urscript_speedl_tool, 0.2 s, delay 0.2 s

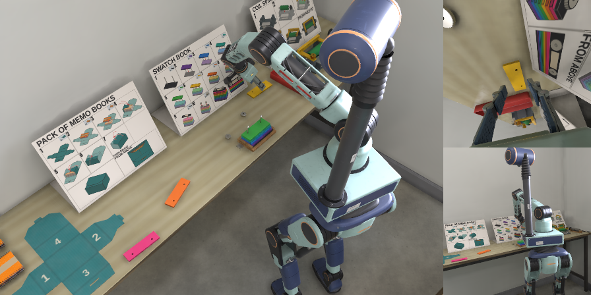R 144 1234 1439, 41 83 39, -69 0 72, 55. Base. Camera 1292, -1 76 65, 100 1 0

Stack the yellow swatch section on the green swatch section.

speedl(in_tool([-0.002, 0.000, 0.067, 0.00, 0.00, 0.00]), a=5)
rq_move(153)
set_base([0.000, 0.000, 0.00])
